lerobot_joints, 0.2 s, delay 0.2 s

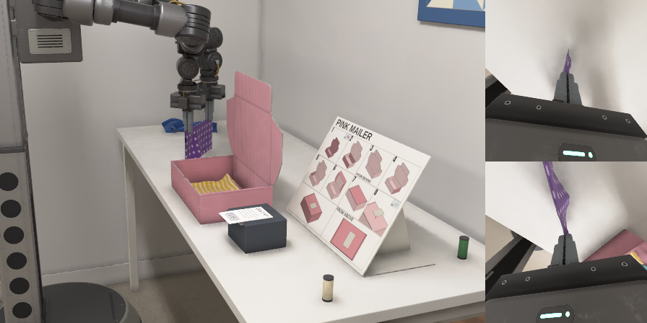R joints 80 7 -107 92 -72 -10 118, 466 -56 920, 0 0 -100, 83 -56 -1, 2. L joints 83 7 -113 67 -66 3 29, 576 109 918, -1 0 -100, 83 -56 -1, 2. Torso joints 869. Base. Camera 87 -2035 1412, 27 92 -29, 96 -28 1
{"right_j1.pos": 80.3, "right_j2.pos": 6.9, "right_j3.pos": -107.2, "right_j4.pos": 91.7, "right_j5.pos": -71.7, "right_j6.pos": -9.8, "right_j7.pos": 118.5, "right_grip.pos": 2, "left_j1.pos": 83.5, "left_j2.pos": 6.9, "left_j3.pos": -113.1, "left_j4.pos": 67.4, "left_j5.pos": -65.7, "left_j6.pos": 3.3, "left_j7.pos": 28.6, "left_grip.pos": 2, "t1.pos": 868.5, "forward.pos": 0.0, "left.pos": 0.0, "turn_left.pos": 0.0}

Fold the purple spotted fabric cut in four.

{"right_j1.pos": 80.4, "right_j2.pos": 7.5, "right_j3.pos": -107.8, "right_j4.pos": 93.1, "right_j5.pos": -71.2, "right_j6.pos": -10.3, "right_j7.pos": 126.9, "right_grip.pos": 3, "left_j1.pos": 83.7, "left_j2.pos": 1.8, "left_j3.pos": -115.7, "left_j4.pos": 59.0, "left_j5.pos": -64.4, "left_j6.pos": 7.7, "left_j7.pos": 18.9, "left_grip.pos": 3, "t1.pos": 866.8, "forward.pos": 0.0, "left.pos": 0.0, "turn_left.pos": 0.0}
